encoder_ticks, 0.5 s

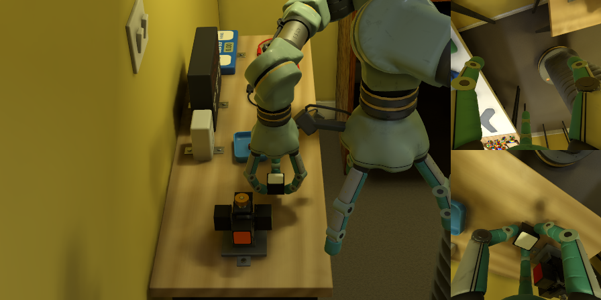R joints 74 30 -85 88 -137 104 131, 537 -153 44, 0 0 -100, 28 96 0, 32, tips 0 -22 145, 22 12 146, -22 12 145. L joints 111 41 -96 94 -114 120 -78, 512 229 306, 0 0 -100, 0 -100 0, 142, tips 0 82 147, 71 -41 147, -71 -41 147. Torso joints 354. Camera 783 786 862, -13 -79 -60, -97 21 -7
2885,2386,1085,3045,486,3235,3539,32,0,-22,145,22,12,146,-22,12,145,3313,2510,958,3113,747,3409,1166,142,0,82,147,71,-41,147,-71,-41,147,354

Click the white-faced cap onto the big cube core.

2914,2381,1086,3045,499,3261,3531,17,0,-13,142,8,4,139,-7,5,139,3313,2510,958,3113,747,3409,1166,142,0,82,147,71,-41,147,-71,-41,147,354
